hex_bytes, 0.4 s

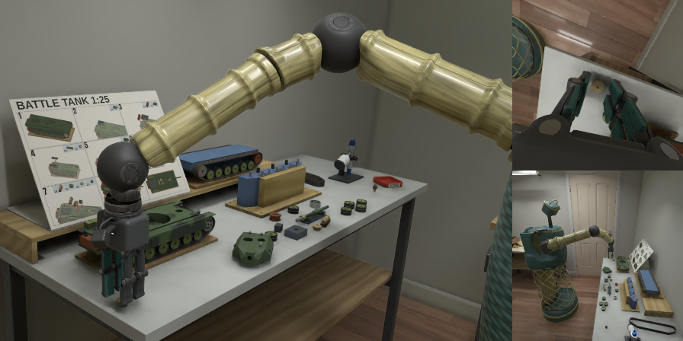R -211 475 857, 0 100 1, -83 0 56, 34. Camera 512, 2 26 96, 100 -7 0

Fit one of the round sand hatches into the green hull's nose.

7FF801879800800800B16
